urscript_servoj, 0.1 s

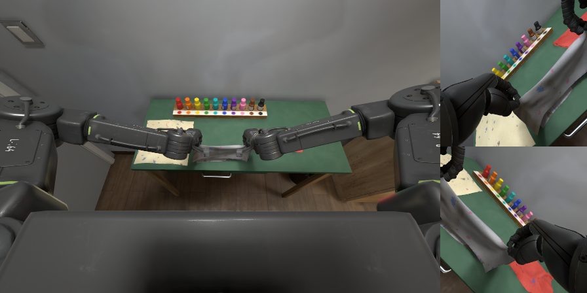R joints 82 40 -123 125 20 -67 103, 421 -108 932, 0 0 -100, 99 14 0, 0, tips 14 40 101, 20 49 105, 5 47 103, -8 36 47, -18 35 42. L joints 75 40 -115 124 20 -70 98, 420 91 932, 0 0 -100, -99 14 0, 0, tips 15 -41 101, 20 -50 105, 5 -46 103, -9 -36 47, -18 -35 42. Torso joints 842. Base. Head 0 62. Camera 118 0 1493, 47 0 -88, 0 -100 0
servoj([1.4248, 0.7045, -2.1408, 2.1835, 0.3443, -1.1684, 1.8042]) # right
rq_move(255) # right
set_thumb([0.014, 0.040, 0.101]) # right
set_index([0.020, 0.049, 0.105]) # right
set_middle([0.005, 0.047, 0.103]) # right
set_ring([-0.008, 0.036, 0.047]) # right
set_little([-0.018, 0.035, 0.042]) # right
servoj([1.3073, 0.6977, -2.0014, 2.1679, 0.3474, -1.2275, 1.7145]) # left
rq_move(255) # left
set_thumb([0.015, -0.041, 0.101]) # left
set_index([0.020, -0.050, 0.105]) # left
set_middle([0.005, -0.046, 0.103]) # left
set_ring([-0.009, -0.036, 0.047]) # left
set_little([-0.018, -0.035, 0.042]) # left
set_torso([0.842])
set_base([0.000, 0.000, 0.0000])
set_head([0.0016, 1.0818])

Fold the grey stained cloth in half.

servoj([1.4126, 0.6756, -2.1579, 2.0920, 0.3347, -1.1018, 1.8090]) # right
set_thumb([0.014, 0.047, 0.098]) # right
set_index([0.019, 0.043, 0.102]) # right
set_middle([0.004, 0.043, 0.102]) # right
set_ring([-0.009, 0.035, 0.047]) # right
set_little([-0.018, 0.034, 0.043]) # right
servoj([1.2852, 0.6737, -2.0023, 2.0722, 0.3392, -1.1605, 1.7014]) # left
set_thumb([0.015, -0.053, 0.095]) # left
set_index([0.019, -0.040, 0.101]) # left
set_middle([0.005, -0.040, 0.100]) # left
set_ring([-0.009, -0.036, 0.046]) # left
set_head([0.0006, 1.0816])
